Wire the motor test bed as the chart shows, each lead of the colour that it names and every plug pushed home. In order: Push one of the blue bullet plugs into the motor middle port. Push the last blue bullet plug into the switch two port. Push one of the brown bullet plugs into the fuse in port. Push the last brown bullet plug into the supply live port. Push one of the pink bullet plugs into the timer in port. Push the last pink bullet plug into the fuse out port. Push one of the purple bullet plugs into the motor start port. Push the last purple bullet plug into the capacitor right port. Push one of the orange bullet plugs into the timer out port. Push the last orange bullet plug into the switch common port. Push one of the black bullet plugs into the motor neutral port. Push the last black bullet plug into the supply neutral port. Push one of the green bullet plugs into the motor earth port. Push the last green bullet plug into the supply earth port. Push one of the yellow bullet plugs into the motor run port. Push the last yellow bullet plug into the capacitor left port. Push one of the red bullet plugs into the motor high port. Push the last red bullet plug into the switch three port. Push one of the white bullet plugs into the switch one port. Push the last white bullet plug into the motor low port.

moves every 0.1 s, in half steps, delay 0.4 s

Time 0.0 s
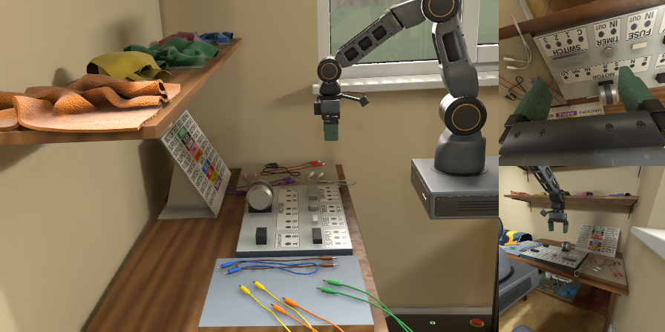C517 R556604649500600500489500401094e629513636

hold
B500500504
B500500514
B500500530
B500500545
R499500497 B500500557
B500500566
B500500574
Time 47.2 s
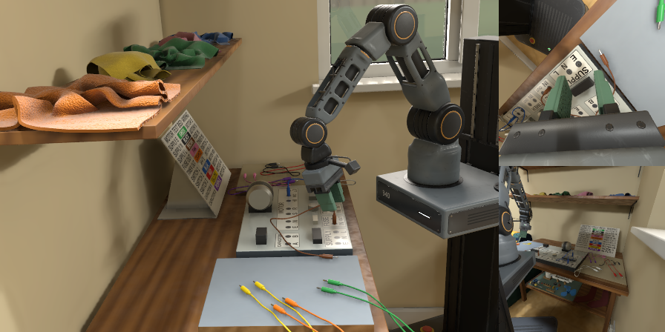C517 R545626564530595497444515418034e587522594

R493548492473484473500
R493564501477486475500
R496578507482488478500
R497578510486492482500
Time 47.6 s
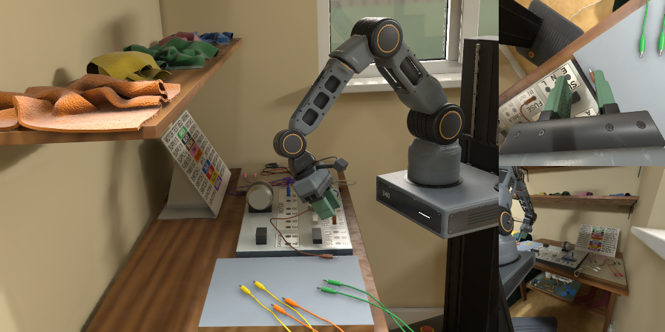C517 R542629559549586485457509410034e577528592

R499564506
R501544503
R502520501
R500506500
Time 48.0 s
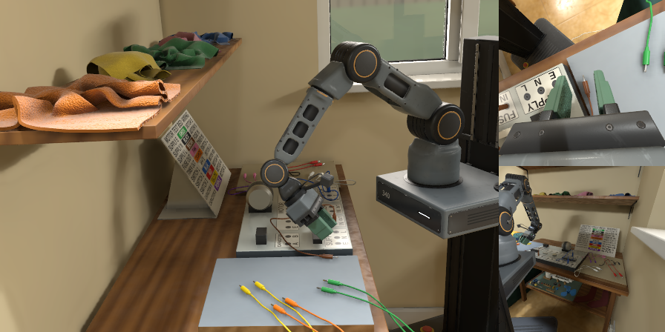C517 R541642559565573478467501406034e564542590

hold
R500500500500498500500
hold
R500500500500500500485
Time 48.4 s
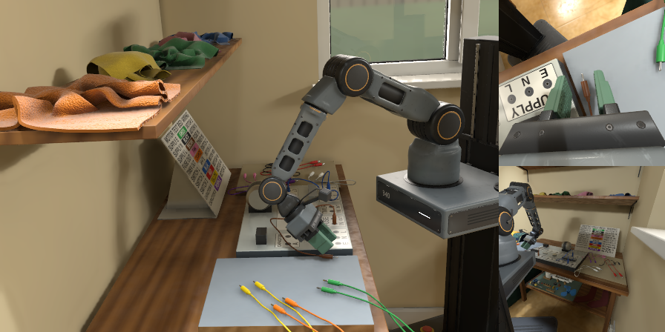C517 R541650559567571477467500405034e559550589

hold
hold
hold
hold
hold
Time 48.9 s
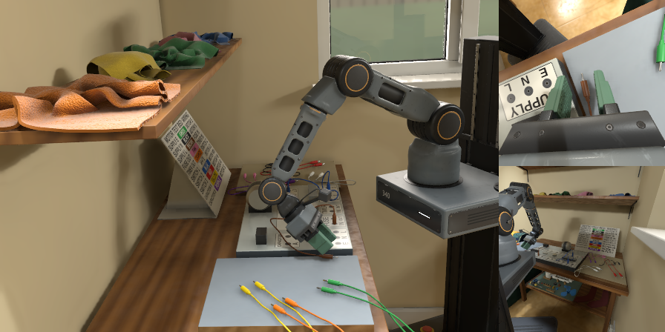C517 R541650559567571477468500405034e559550589

hold
hold
R499502502500494496500
R497504501498484490500
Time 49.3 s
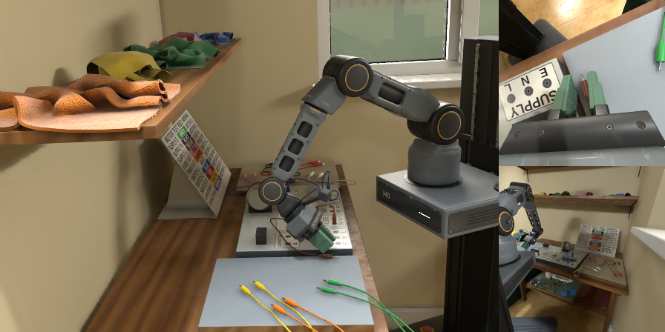C517 R541650559567571477468500405019e559550589

R497506501496478485500
R496508503497474483500
R496508503497474483500
R496508503497474483500
R496506503497474483500
R496508503497480487500
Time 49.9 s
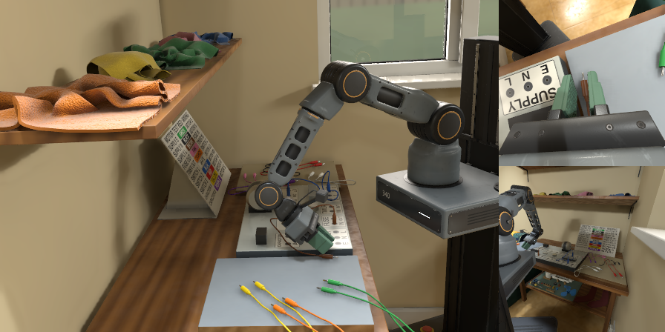C517 R541651559573566483477500403019e557555588

R497510501
R500510500501498498500
R500510500
R500512500
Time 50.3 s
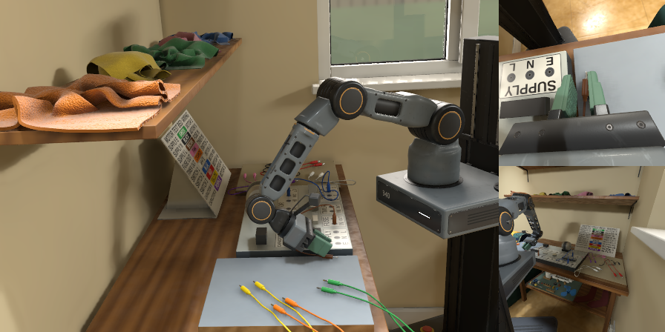C517 R540652560582557497496500400019e554564584

R500512500
R500510500
R500500500
hold
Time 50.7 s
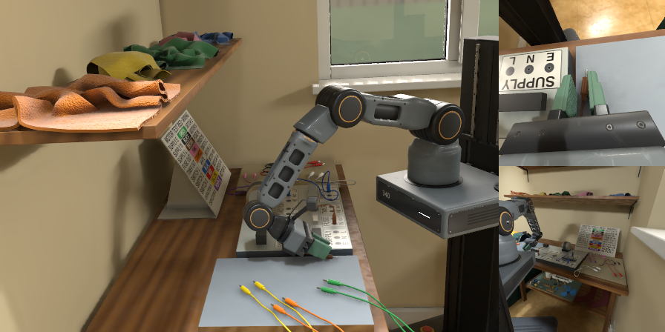C517 R539654560584554500500500400019e553568583

hold
hold
hold
hold
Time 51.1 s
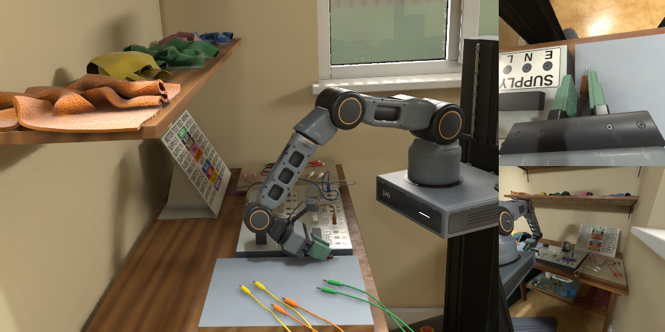C517 R539655560584554500500500400019e553569583

hold
R502500501500500500481
hold
R500500500
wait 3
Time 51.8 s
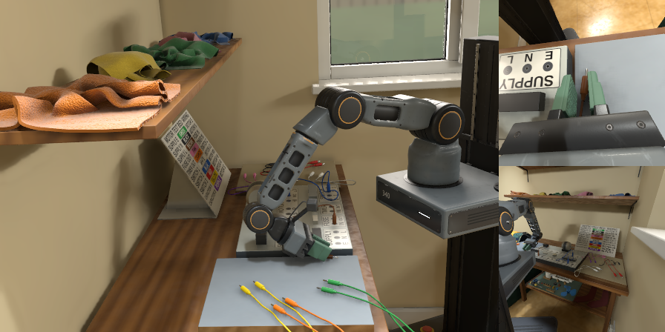C517 R540655560584554500500500400019e553568583

hold
hold
R499480497
R501456494499502502500
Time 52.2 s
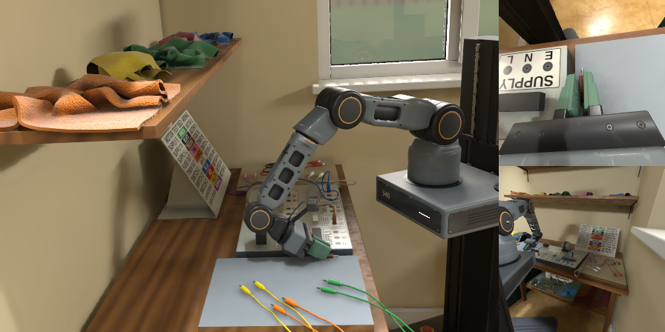C517 R539655560584554500500500400009e553568583

R501426489502504510500
R501410485507508517500
R503410486514512522500
R505424494516514526500
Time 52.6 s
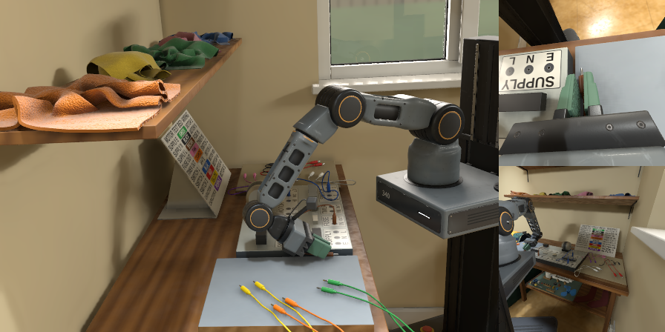C517 R539652560584554500500500400009e553568583

R505438503517514529500
R505450507519514529500
R506462510519514529500
R506470514519512529500
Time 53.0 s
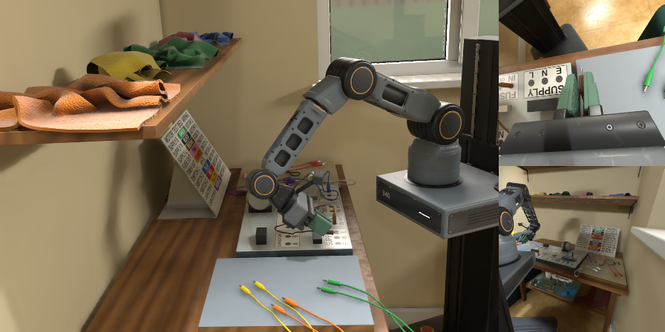C517 R540635557576565498492506400009e560551585

R507478517519514529500
R508484520519514529500
R507488521518514531500
R508488524518514531500
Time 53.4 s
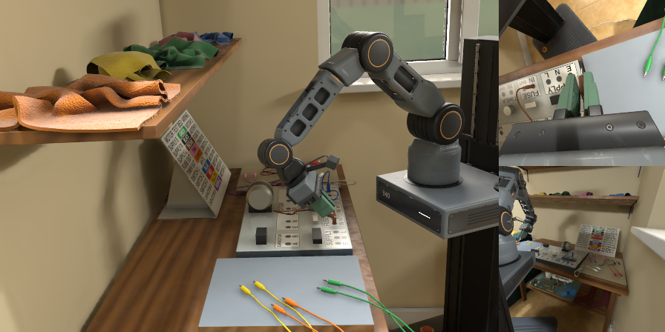C517 R541626559560580501480516403009e570536587

R507490526518514531500
R510492525517514529500
R510496525516514530500
R509496527518514531500
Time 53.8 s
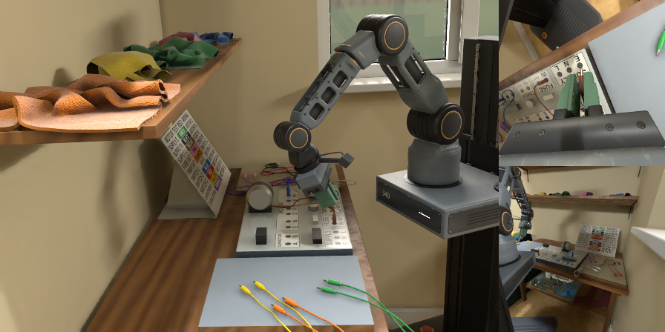C517 R543622563542591507466523409009e580527591

R510498529518514531500
R510500529516514530500
R509502531516514530500
R511506532516514530500
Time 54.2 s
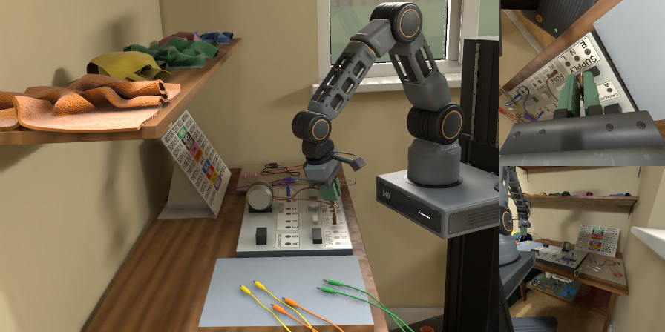C517 R545621569522596516451525417009e589521594

R511514532515514532500
R513522533515514532500
R512530535515514532500
R512536535514514531500
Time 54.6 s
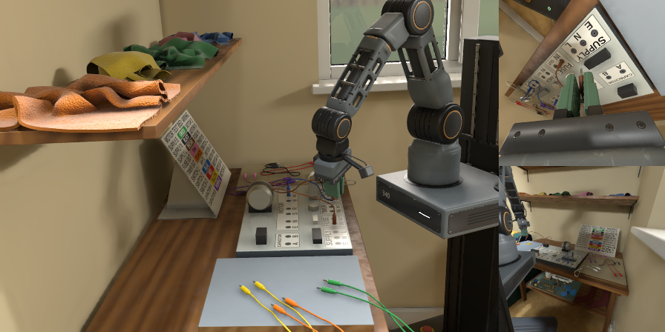C517 R547621575503596526437522425009e597517596

R513540533513512529500
R512544530511512528500
R509552522507510521500
R506554514504506515500
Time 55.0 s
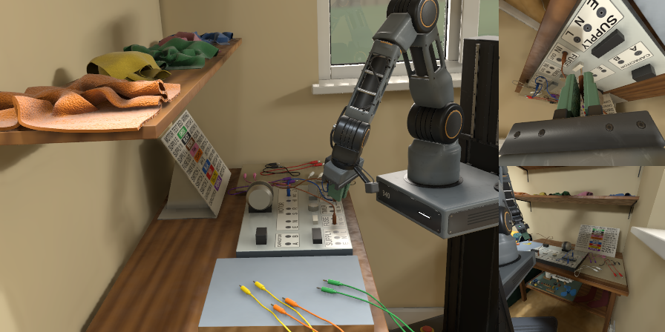C517 R549627582484591537426514434009e600516596

R503548508
R502536501
R500520500
hold
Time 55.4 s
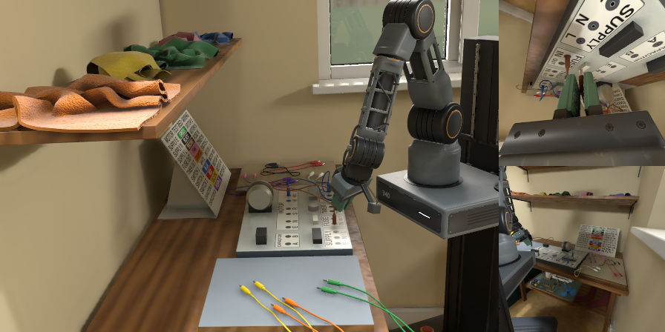C517 R552637587472585545419505441009e596518591

hold
hold
hold
R498510499501502503500
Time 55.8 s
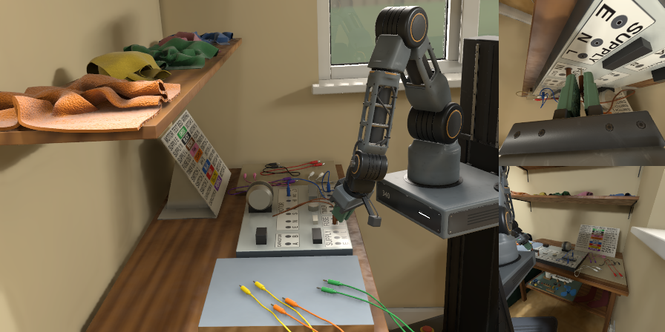C517 R552643588471584546419504441009e591523586

R496522500500502504500
R496524498
R498520499499500502500
R500520500
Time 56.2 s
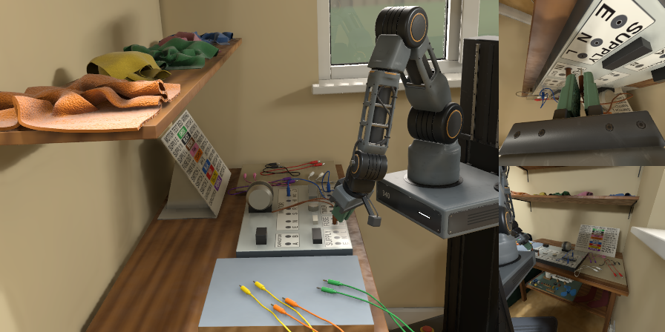C517 R552643588471584546419503442009e591523586

R500522500
R500524500
R500526500
R502520501
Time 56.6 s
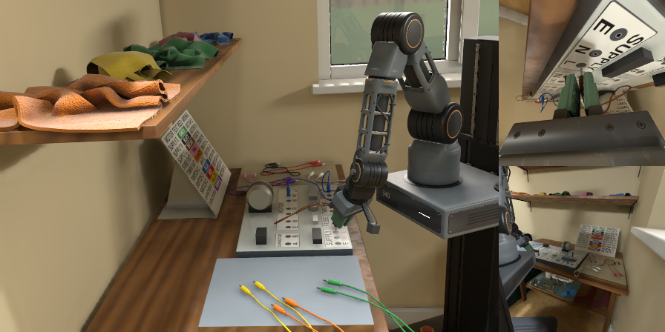C517 R551648588469583546418502442009e587526583

hold
hold
R500504500
R500500500497500496510
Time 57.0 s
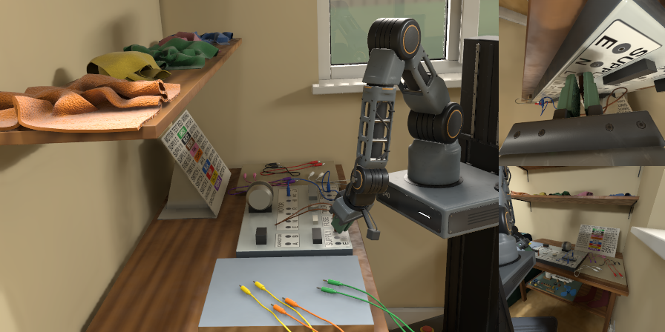C517 R551652588468583547418501442009e585529580

R500498500498500499508
hold
hold
R501498498
R508484488
